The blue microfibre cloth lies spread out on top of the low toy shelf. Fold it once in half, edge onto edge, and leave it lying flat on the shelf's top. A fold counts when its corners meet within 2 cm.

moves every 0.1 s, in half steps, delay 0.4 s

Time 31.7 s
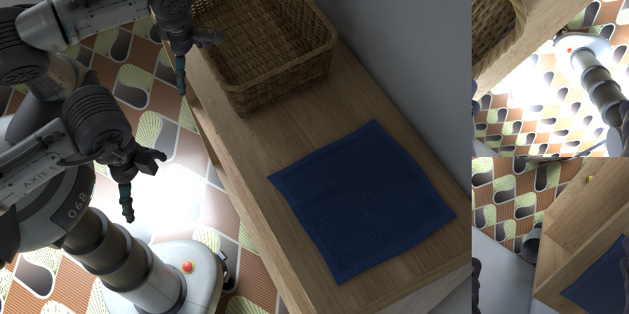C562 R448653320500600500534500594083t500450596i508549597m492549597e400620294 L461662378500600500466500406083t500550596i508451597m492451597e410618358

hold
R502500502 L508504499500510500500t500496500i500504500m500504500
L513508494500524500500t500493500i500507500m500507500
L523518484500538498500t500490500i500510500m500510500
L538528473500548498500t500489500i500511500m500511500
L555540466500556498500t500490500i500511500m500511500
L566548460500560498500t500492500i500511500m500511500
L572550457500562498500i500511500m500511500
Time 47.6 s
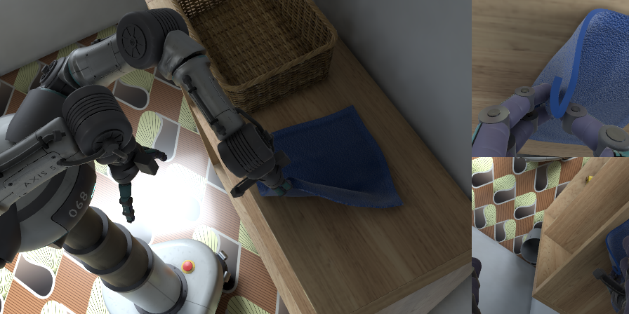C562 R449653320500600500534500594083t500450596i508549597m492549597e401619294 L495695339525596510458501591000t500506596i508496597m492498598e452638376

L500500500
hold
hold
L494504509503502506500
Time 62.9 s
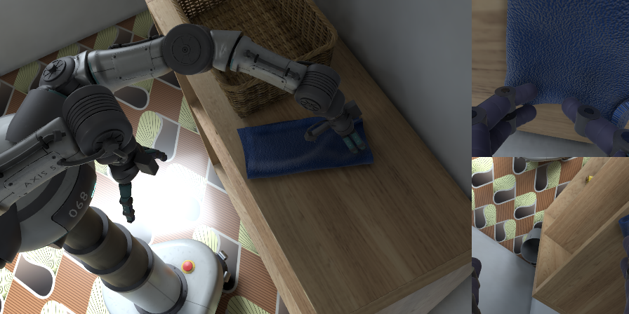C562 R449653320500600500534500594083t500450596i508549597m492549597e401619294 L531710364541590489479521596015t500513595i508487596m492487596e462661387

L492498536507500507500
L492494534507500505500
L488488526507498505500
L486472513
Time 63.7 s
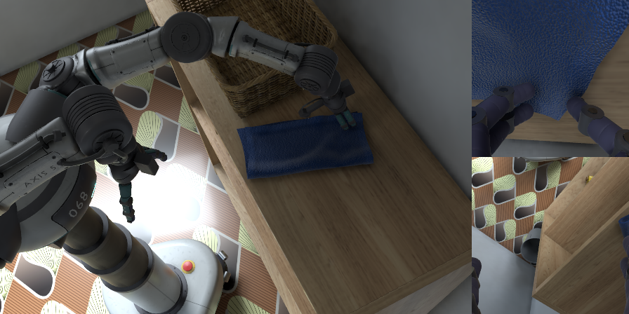C562 R449653320500600500534500594083t500450596i508549597m492549597e401619294 L527710378533594501476508597020t500516596i508485597m492485597e460659393

hold
hold
hold
L493496495498498502500t500504500i500496500m500497500
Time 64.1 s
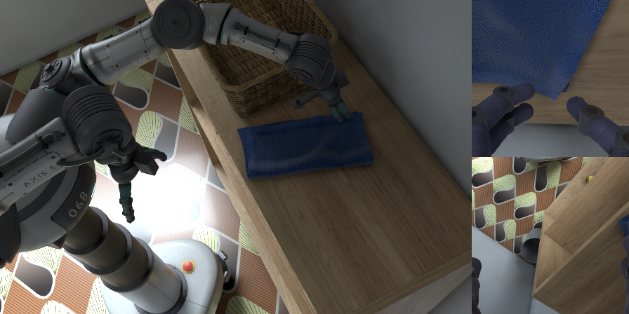C562 R449653320500600500534500594083t500450596i508549597m492549597e401619294 L524702378533594501476507597020t500516596i508485597m492485597e458654395

L484488489497494507500t500507500i500493500m500493500
L466478478497492509500t500510500i500490500m500490500
L449470466495492509500t500511500i500488500m500488500
L434464459496490511500t500509500i500490500m500490500
L425460456494488511500t500506500
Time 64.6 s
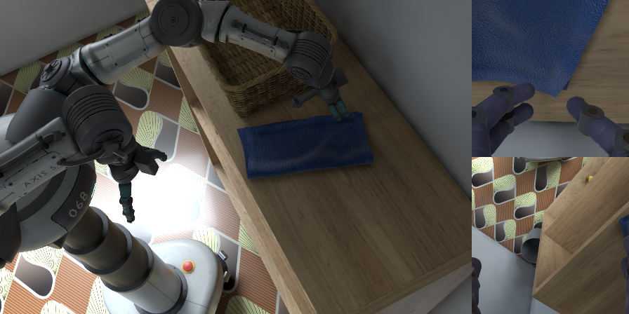C562 R449653320500600500534500594083t500450596i508549597m492549597e401619294 L524701377532595501475508597021t500516596i508485597m492484597e458653396

L421460455494488513500
L417462458496488513500
L414466460496488513500
L414470464496488513500e475472510
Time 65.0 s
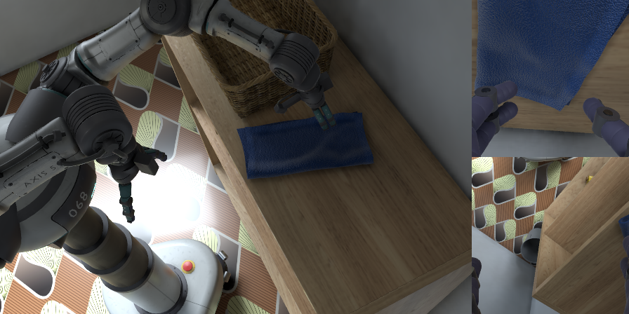C562 R449653320500600500534500594083t500450596i508549597m492549597e401619294 L514695371526597500468508594043t500528596i508473597m492473597e455646398

L426476471496488511500
L441482478496490511500
L461488485497492509500
L476492490499494506500
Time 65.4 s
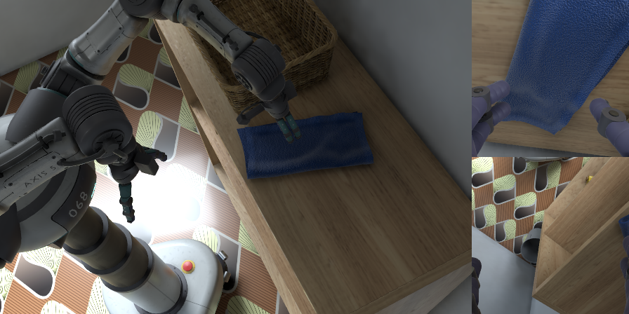C562 R449653320500600500534500594083t500450596i508549597m492549597e401619294 L496688361517599499459508591049t500531596i508470597m492470597e448637399

L489496496499496504500
hold
hold
hold
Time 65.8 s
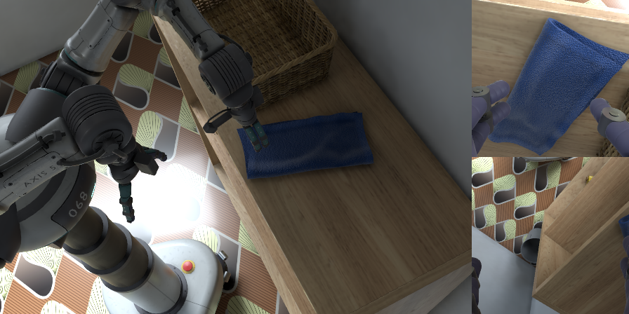C562 R449653320500600500534500594083t500450596i508549597m492549597e401619294 L483684356510599497452507587049t500531596i508470597m492470597e445634401

hold
hold
hold
hold
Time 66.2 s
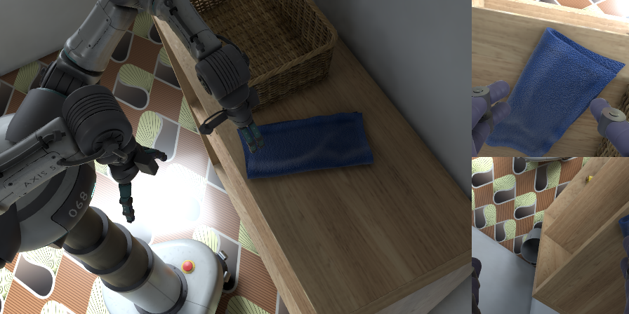C562 R449653320500600500534500594083t500450596i508549597m492549597e401619294 L482683356508600497450507586049t500531596i508470597m492470597e444633401

hold
hold
hold
hold
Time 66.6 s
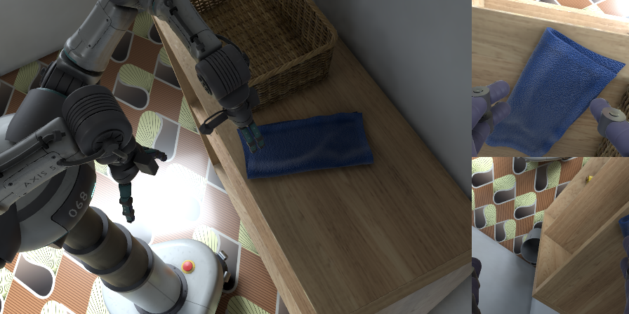C562 R449653320500600500534500594083t500450596i508549597m492549597e401619294 L482683356508600497450507586049t500531596i508470597m492470597e445633401

hold
hold
hold
hold
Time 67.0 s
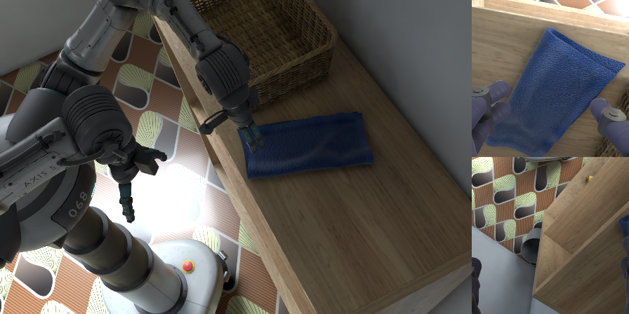C562 R449653320500600500534500594083t500450596i508549597m492549597e401619294 L482683356508600497450507586049t500531596i508470597m492470597e445633401

done
